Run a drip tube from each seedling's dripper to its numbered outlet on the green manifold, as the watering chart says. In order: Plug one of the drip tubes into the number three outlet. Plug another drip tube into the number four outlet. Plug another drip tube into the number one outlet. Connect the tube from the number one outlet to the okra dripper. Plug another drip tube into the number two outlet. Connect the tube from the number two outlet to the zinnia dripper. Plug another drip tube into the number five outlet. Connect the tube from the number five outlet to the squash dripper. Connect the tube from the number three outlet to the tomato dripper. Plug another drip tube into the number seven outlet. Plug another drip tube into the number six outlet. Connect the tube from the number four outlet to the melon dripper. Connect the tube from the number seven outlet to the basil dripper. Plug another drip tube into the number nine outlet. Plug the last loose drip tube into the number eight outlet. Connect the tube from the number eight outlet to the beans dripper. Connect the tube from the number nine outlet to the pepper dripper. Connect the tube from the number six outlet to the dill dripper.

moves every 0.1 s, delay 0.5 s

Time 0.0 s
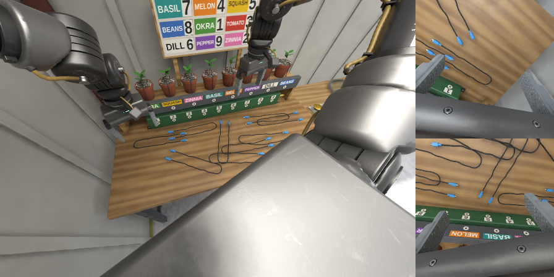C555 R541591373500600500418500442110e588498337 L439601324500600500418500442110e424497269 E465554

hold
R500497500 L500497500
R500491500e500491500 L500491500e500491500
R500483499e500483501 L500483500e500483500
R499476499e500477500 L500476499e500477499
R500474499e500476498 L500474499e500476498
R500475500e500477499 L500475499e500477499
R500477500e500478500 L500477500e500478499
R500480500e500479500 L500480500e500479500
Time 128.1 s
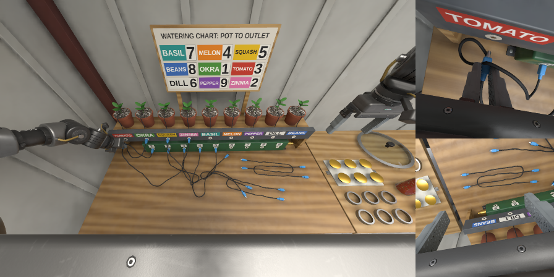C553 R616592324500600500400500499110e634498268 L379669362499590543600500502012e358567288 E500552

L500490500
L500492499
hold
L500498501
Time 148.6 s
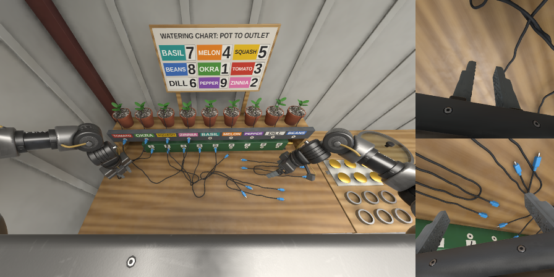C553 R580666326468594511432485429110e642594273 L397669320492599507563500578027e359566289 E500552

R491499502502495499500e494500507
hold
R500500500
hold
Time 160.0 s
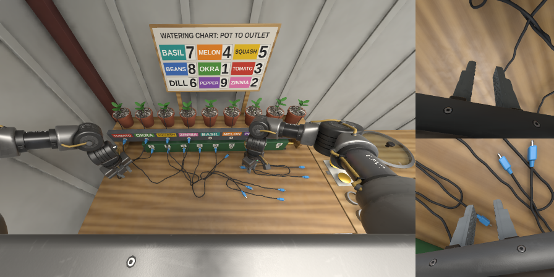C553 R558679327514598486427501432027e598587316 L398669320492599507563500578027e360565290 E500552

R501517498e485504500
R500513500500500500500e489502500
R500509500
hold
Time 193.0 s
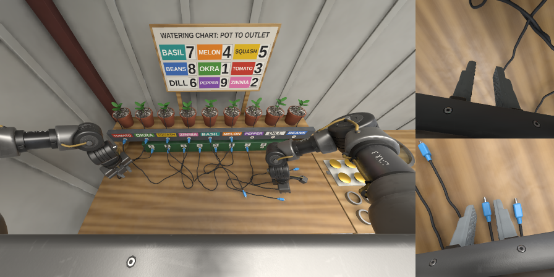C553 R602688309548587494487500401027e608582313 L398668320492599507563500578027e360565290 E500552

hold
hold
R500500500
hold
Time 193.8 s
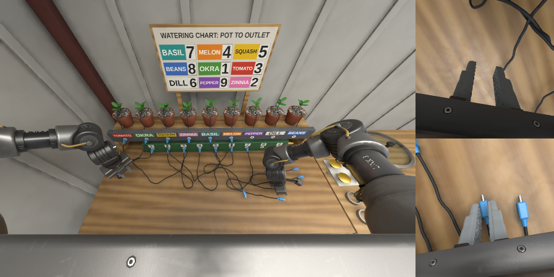C553 R602696309548587494486500401012e606588312 L398668320492599507563500578027e360565290 E500552

R499464500500500503500
R499461500500500504500
R499464500501500505500
R500474503501497506500
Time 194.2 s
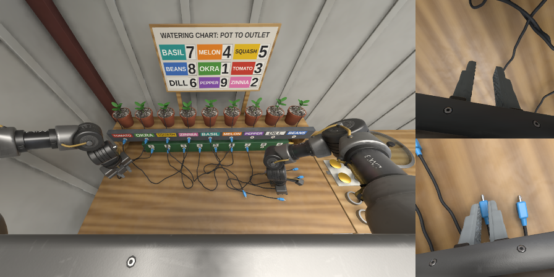C553 R602694309547588494487500401012e607587312 L398668320492599507563500578027e360565290 E500552

R502486508500492506500
R503495515500485506500
R505499523500478506500
R507501530499470505500e521496484
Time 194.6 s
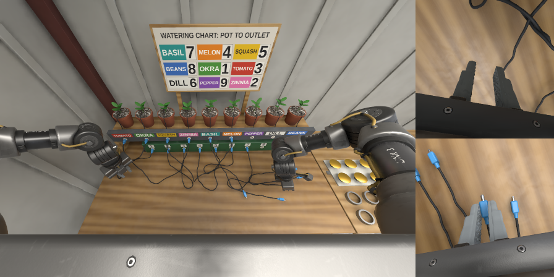C553 R602681309544590494487500401012e613576313 L398669320492599507563500578027e360566290 E500552

R508500536499464504500e525503478
R510500538500461503500e524503477
R511500539500460502500
R510500539501460501500
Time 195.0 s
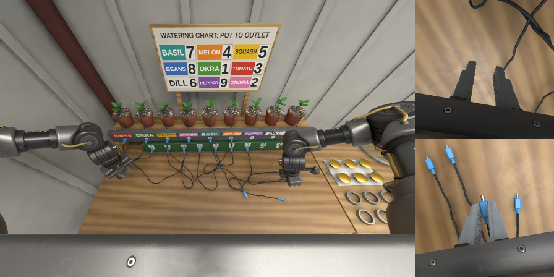C553 R602674314535594501503500400012e622568309 L398668320492599507563500578027e359566290 E500552

R510500539501459500500
R509500540503459499500
R509499538504460498500e510502488
R508499533505465498500
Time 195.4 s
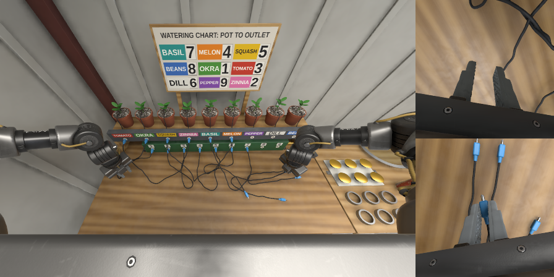C553 R606674329525596515553500415012e631568301 L398668320492599507563500578027e359565290 E500552

R507500528506470499500
R504502523506478500500
R502505517506486500500
R500512514506493500500
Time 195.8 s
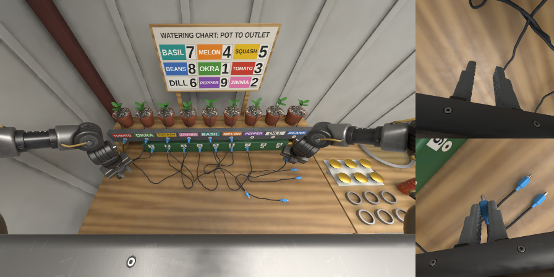C553 R610674346513595529592500460012e636566296 L398668320492599507563500578027e360565290 E500552

R500518513506497500500
R499521514506499500500
R499522514505500500500
R500518510
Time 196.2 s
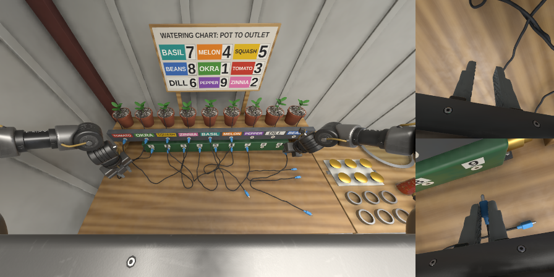C553 R612674358501592539600500498012e638567293 L398668320492599507563500578027e359565290 E500552

R500512507502500500500
hold
hold
R500500499
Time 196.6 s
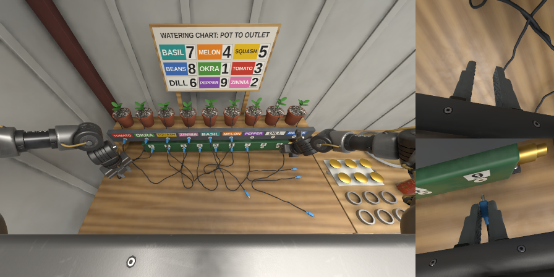C553 R612682364499589546600500502012e636573294 L398668320492599507563500578027e359565290 E500552

hold
hold
R500500502
R500500504
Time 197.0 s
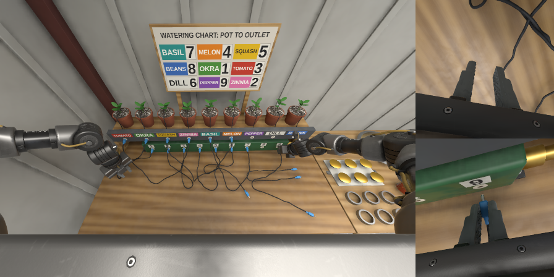C553 R612687366499587549600500502012e633578295 L398668320492599507563500578027e360565290 E500552

R500500508
R500500511
R499500513
R499500513
R500500518
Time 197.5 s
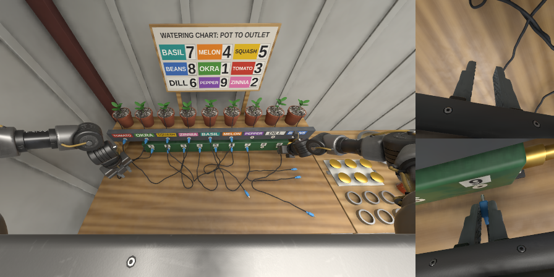C553 R612687367499587549600500502012e633579296 L398668320492599507563500578027e359565290 E500552

R500500522
R500500524
R500500526 L500502504
R500501522
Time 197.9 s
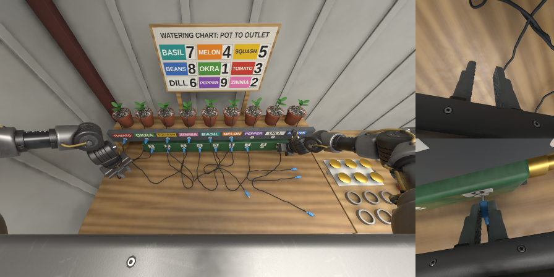C553 R612687370499588548600500502012e631579298 L398668320492599507563500578027e360565290 E500552

R500501519 L500501503
hold
hold
R500501514
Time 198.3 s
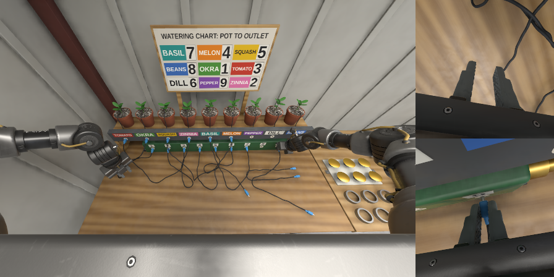C552 R612687374498589546600500503012e628580303 L398668321492599507563499578027e360566292 E500552

R500500508e502498499 L501502505
R500500502
R500499498
R499499498 L500500501
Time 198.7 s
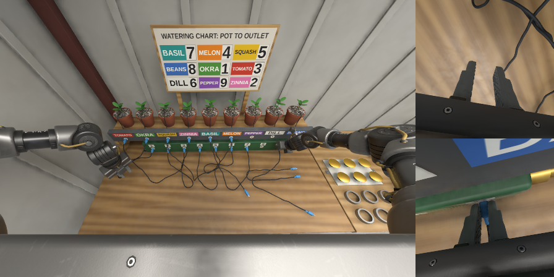C552 R612687374499589545600500503012e628580303 L398668321492599507563499578027e360566292 E500552

R499499497 L501499500
R500499497
L500500500
R500499499500500500500 B500500500
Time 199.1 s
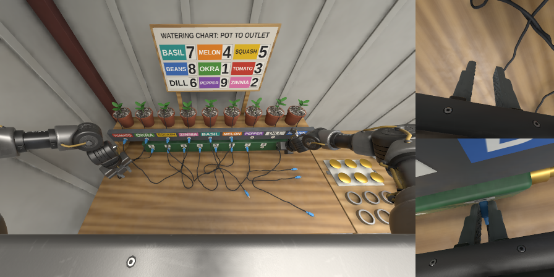C553 R612687372499588547600500502012e629579300 L397668320492599507563500578027e359565290 E500552

R500499499
hold
hold
R500500500
